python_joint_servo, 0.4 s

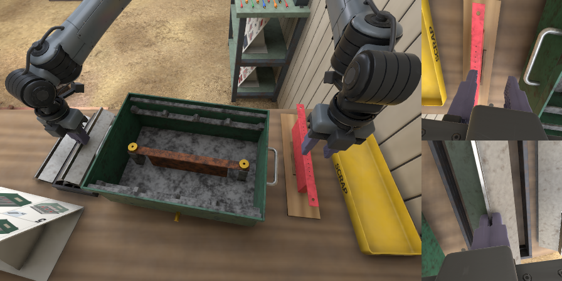R joints -16 -9 33 94 -6 -76 -23, 261 -398 99, 0 0 -100, -8 -100 0, 4. L joints -21 1 -2 116 -1 -95 -2, 308 236 218, 0 0 -100, -8 -100 0, 38. Torso joints 764. Base. Camera 558 24 640, -51 -6 -86, -9 100 -1
right.servo_j([-0.277, -0.152, 0.573, 1.642, -0.106, -1.325, -0.402])
right.gripper.move(0.004)
left.servo_j([-0.370, 0.013, -0.034, 2.021, -0.014, -1.654, -0.034])
left.gripper.move(0.038)
torso.move(0.764)
base.move(0.000, 0.000, 0.000)

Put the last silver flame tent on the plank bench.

right.servo_j([-0.268, -0.140, 0.565, 1.589, -0.101, -1.286, -0.398])
right.gripper.move(0.030)
